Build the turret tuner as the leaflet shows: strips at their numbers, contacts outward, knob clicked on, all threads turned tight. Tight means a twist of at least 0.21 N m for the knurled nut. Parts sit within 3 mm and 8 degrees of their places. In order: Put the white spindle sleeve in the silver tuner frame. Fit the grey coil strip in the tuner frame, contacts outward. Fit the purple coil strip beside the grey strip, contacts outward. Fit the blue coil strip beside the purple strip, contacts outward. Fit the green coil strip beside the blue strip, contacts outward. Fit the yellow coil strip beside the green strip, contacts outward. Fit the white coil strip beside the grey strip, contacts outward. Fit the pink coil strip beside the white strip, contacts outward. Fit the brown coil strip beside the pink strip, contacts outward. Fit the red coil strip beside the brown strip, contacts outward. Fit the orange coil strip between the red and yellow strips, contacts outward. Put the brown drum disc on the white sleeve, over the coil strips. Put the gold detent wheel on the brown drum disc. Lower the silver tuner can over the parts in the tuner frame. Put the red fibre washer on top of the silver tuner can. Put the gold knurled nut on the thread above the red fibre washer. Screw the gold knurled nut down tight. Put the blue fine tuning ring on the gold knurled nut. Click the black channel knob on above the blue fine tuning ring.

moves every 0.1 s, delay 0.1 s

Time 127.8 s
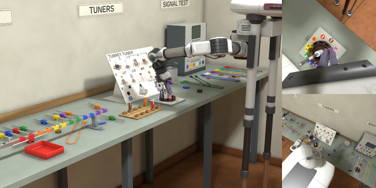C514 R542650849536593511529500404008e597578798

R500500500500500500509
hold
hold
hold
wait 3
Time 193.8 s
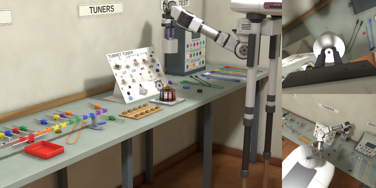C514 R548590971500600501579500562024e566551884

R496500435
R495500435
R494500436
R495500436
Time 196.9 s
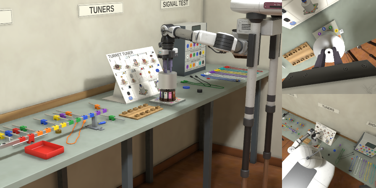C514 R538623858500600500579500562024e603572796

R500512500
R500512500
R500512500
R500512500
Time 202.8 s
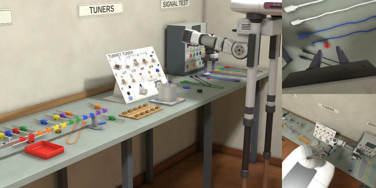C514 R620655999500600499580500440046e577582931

hold
hold
hold
hold
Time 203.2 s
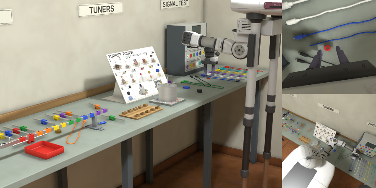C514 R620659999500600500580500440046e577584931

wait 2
R498506502500500500490
R496512503500500500488
R497515503
R499513501
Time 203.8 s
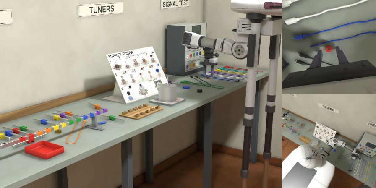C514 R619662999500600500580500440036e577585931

hold
R499502500
hold
R500500500500500500485
hold
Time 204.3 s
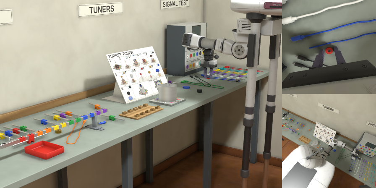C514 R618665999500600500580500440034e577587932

R500499500
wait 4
R500500500500500500495
hold
hold
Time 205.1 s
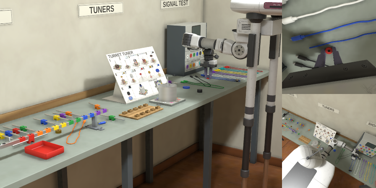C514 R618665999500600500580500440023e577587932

hold
hold
R500501500
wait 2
R499485499
R497469495
R491459481
R483460465
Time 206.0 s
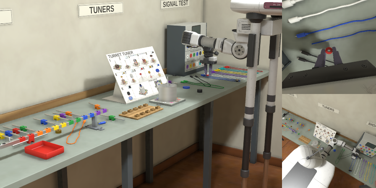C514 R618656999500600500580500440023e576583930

R475469453
R472479445
R471486442e475490440
R470487441e480492439
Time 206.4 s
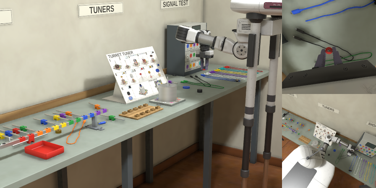C514 R607644988500600501580500440023e566574912

R470487441
R470487441
R470487441
R470487441
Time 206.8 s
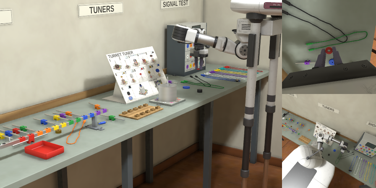C514 R594639964500600501580500440023e559571885

R470487441
R470487441
R470487442
R471487442
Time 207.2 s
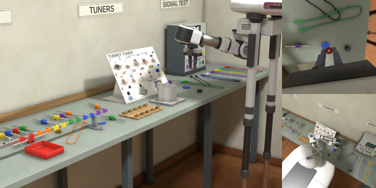C514 R581633939500600501580500440023e560568855

R471487442
R470487442
R470487442
R470487442
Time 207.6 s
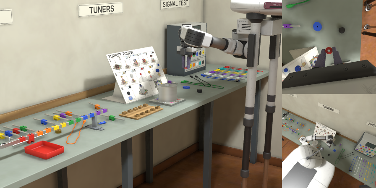C514 R569627915501600501580500440023e571569828

R470486442499500501500
R471487442
R471487443
R470487443
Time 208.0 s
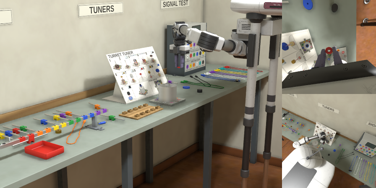C514 R556622891500600500580500440023e585572808

R470486443500500500500
R471489444e529491483
R474502449e525491487
R478516458e517504489
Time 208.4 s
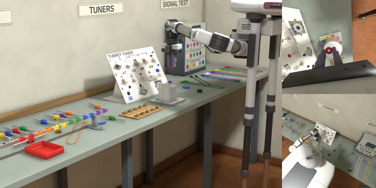C514 R543617867500600501580500440023e598573799

R487525475e507514493
R494524490e502513496
R499515499e500506499
hold
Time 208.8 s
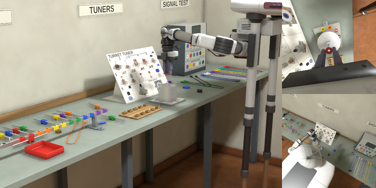C514 R538626858500600500580500440023e602576795

hold
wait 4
R500502500
R499504501
R499508501
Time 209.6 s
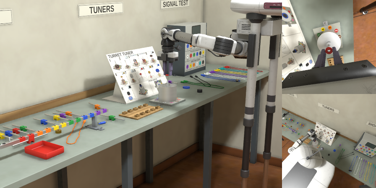C514 R539627858500600500580500440023e602576795

R500511500
R500513500
R500513500
R500513500
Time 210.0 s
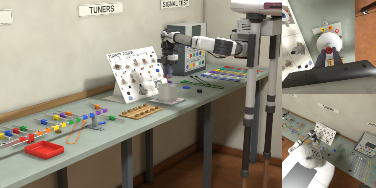C514 R538631858500600500580500440023e602579795

R500513500
R500512500
R500510500
hold
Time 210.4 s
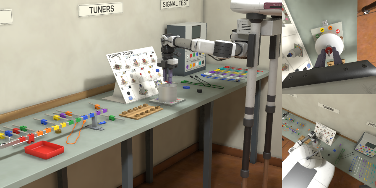C514 R538636858500600500580500440023e602581795

R500502500
hold
hold
R500501500500500500512
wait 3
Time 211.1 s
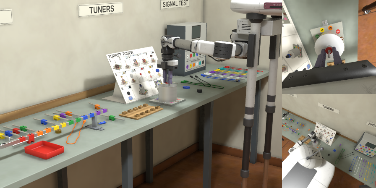C514 R538638858500600500580500440023e602582794

hold
hold
R500499500
hold
hold
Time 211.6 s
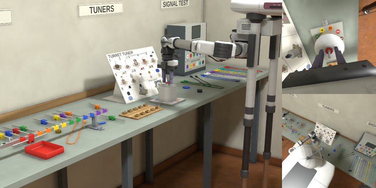C514 R538638858500600500580500440035e602582794

hold
R500487500
R500474500
R500467500
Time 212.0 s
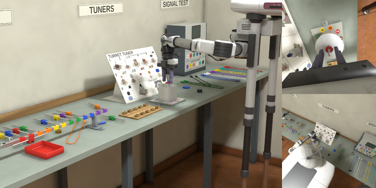C514 R538634858500600500580500440035e602581795

R500469500
R500480500
hold
hold
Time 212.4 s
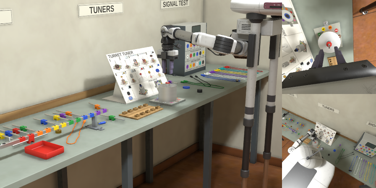C514 R538624858500600500580500440035e602575796

hold
B500501500
B500503500
B500507500
B500510500
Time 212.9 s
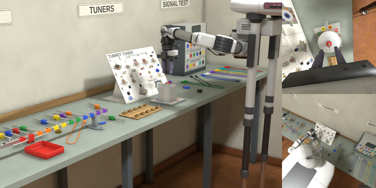C514 R538624858500600500580500440035e602575795

B500514500
B500517500
B500521500
B500524500
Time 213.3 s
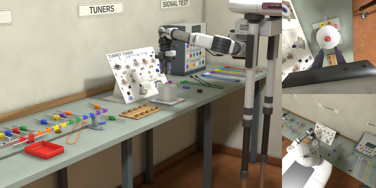C514 R534624853500600500580500440035e599575791

B500527500
B499529500
B499532500
B500535501
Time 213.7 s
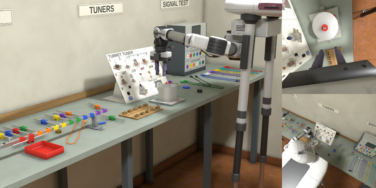C514 R527624843500600500580500440035e592575782

B500537501
B500539500
B500541500
B500542500
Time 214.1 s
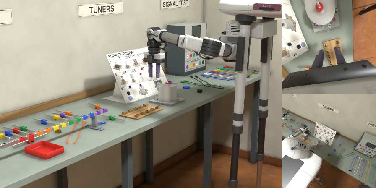C514 R518624830500600500580500440035e583575769

B499543500
B499545500
B499546500
B500546500
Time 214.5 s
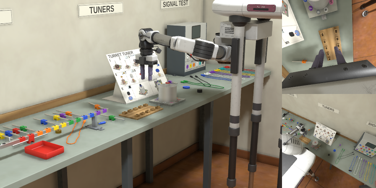C514 R507624815500600500580500440035e572575755

R500500500 B500546500
B500546500
B500546500
B499545501
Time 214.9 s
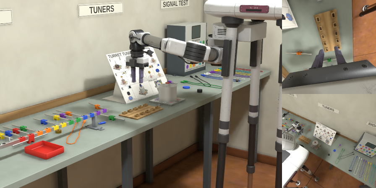C514 R495624800500600500580500440035e560575739

B499544501
B500543500
B500542500
B500541500
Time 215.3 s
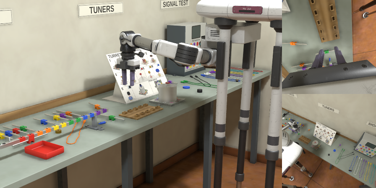C514 R484624784500600500580500440035e549575724

B499539500
B500536500
B500533500
B500531500
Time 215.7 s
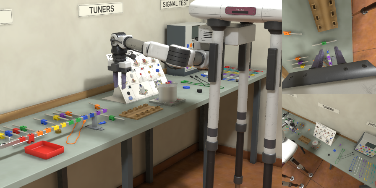C514 R474624771500600500580500440035e540575710

B499529500
B500526500
B500522500
B500519500
